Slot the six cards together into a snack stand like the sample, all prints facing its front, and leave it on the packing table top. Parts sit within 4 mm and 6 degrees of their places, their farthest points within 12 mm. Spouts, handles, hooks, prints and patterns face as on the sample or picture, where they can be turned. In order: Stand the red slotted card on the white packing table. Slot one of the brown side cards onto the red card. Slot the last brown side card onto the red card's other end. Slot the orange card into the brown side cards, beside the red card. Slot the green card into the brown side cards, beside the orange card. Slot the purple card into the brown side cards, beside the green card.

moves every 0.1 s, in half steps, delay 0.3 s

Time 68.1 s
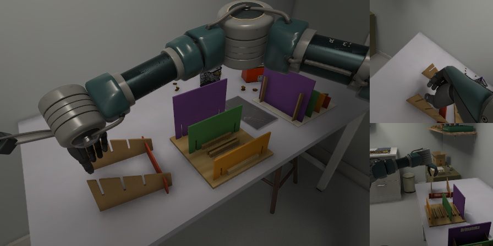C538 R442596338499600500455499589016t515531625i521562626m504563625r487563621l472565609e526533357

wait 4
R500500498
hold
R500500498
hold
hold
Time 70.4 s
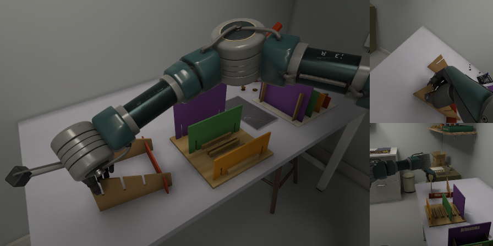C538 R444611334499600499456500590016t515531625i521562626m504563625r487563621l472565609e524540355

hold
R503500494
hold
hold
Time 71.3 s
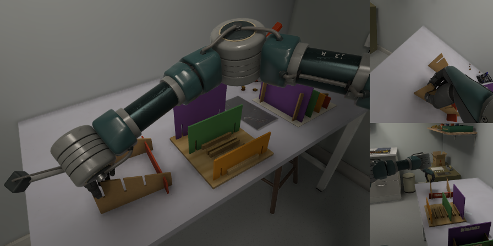C538 R445610332499600499455500590016t515531625i521562626m504563625r487563621l472565609e524540354

R500484498
R500468498
R504446498500504500500
R510434499498508500500
R524444506500520500500
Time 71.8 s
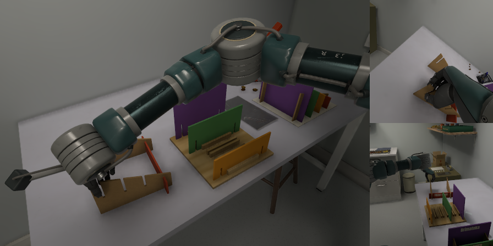C538 R445610333499600499456500590016t515531625i521562626m504563625r487563621l472565609e524540355

R539466512500534500500
R556488519500550498500
R568494522500560500500
R578500525502568498500e511482509
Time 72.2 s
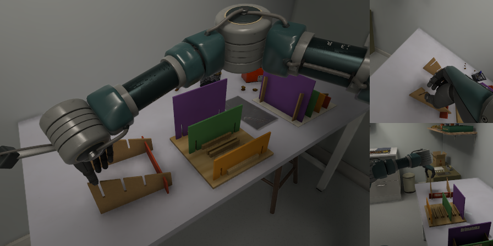C538 R447598333499600499462501592016t515531625i521562626m504563625r487563621l472565609e526534356

R580500528502570498500e512462505
R578498527500572498500e510452501
R580500528500572500500e516446503
R580500528500572498500e518448504
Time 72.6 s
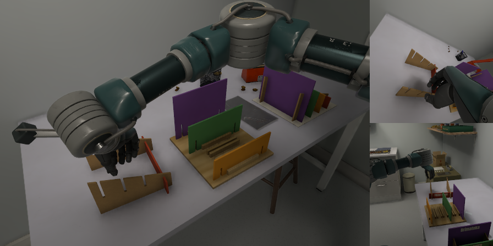C538 R460597338499600499500501600016t515531625i521562626m504563625r487563621l472565609e528532358

R580500529500572498500e525470516
R580500529500572498500
R580500529500572498500
R580500528500572498500
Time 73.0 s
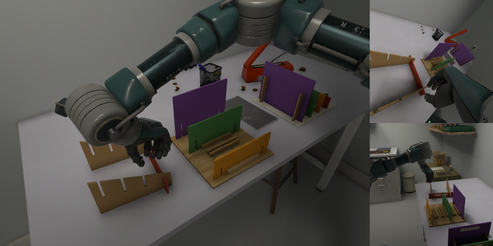C538 R475597344499600500548500588016t515531625i521562626m504563625r487563621l472565609e531522360

R580500528500570498500
R580500528498570498500
R580500529498572500500
R580500529500572500500e574502547
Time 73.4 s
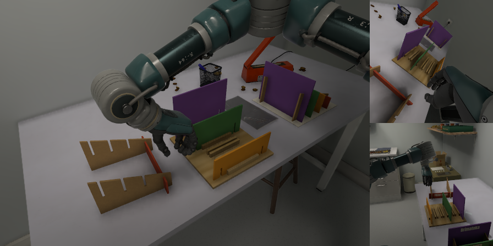C538 R489597350500600501581500559016t515531625i521562626m504563625r487563621l472565609e539521367

R580500528500570498500
R578498527500570498500
R578500527498570498500
R580500528498570500500
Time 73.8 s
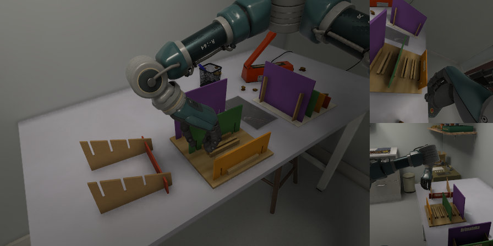C538 R508597357500600500600500506016t515531625i521562626m504563625r487563621l472565609e553523377

R578504527498570500500
R572518525500564498500
R562534522500554498500
R543538514500540500500
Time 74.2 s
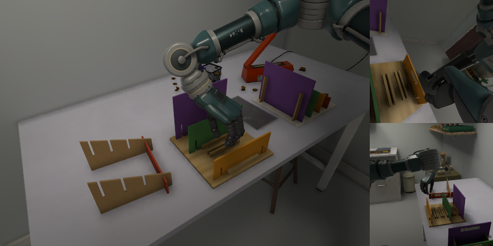C538 R523597362501600499591499458016t515531625i521562626m504563625r487563621l472565609e573525386

R527532509500524500500
R512518501500512500500
R504506498
hold
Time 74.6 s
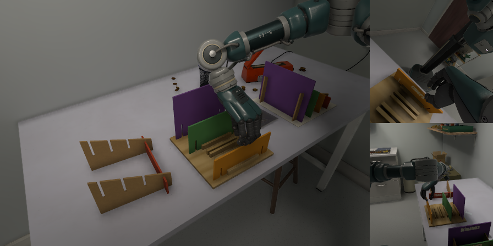C538 R535602367501600498570498429016t515531625i521562626m504563625r487563621l472565609e592531389

hold
hold
R502510498
R502524498
R502538496
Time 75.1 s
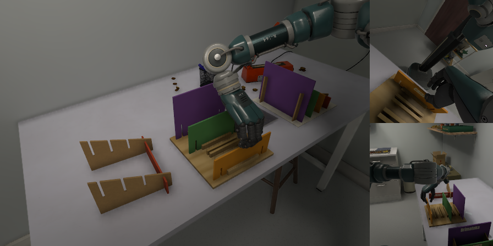C538 R537605368501600498564498423016t515531625i521562626m504563625r487563621l472565609e594532389

R500544496
R500542496e490522501
R500532498e496522502
R500522498502500500500e498520502
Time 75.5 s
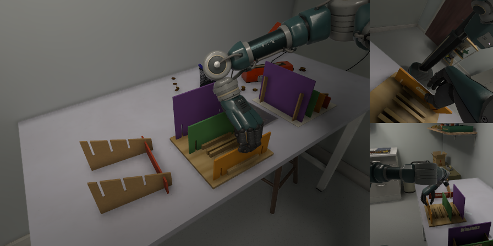C538 R538611368501600498564498423016t515531625i521562626m504563625r487563621l472565609e593533389

R502514496e494510501
R502508496
hold
hold
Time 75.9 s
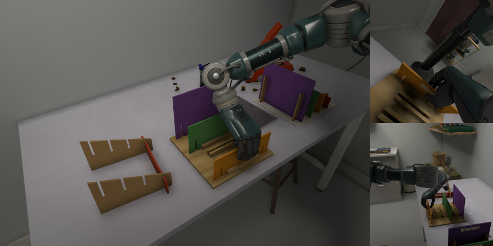C538 R537617368501600498564498423016t515531625i521562626m504563625r487563621l472565609e591537390

Rt500504499i500495499m500498500r500497500l500497500
Rt500506500i500493500m500495500r500495500l500495500
Rl500495500
Rt500504500i500494500m500495500r500495500l500495500
Rt500505500i500493499m500495500r500495500l500495500
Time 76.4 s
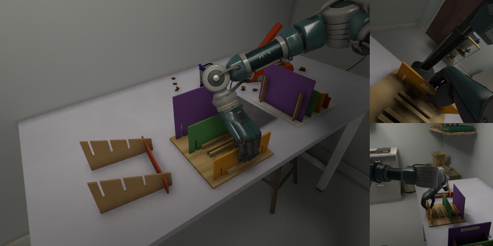C538 R538618368501600499564498423016t515531625i521562626m504563625r487563621l472565609e591537390

Rt499500500i500498499m500495500r500495500l500495500
Rm500495500r500495500l500495500
Rt500505499i500496499m500500499r500493500l500494500
Rt501511497i500493498m500500499r500495500
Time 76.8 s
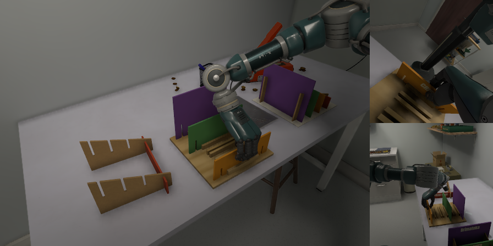C538 R538618368501600499564498423004t515537625i521555626m504556625r487556622l472558609e591537390

Rt502515495i499491498m500499499
Rt501515495i499491497r501497499
Ri499490497r501496498
Ri499490496m501498499
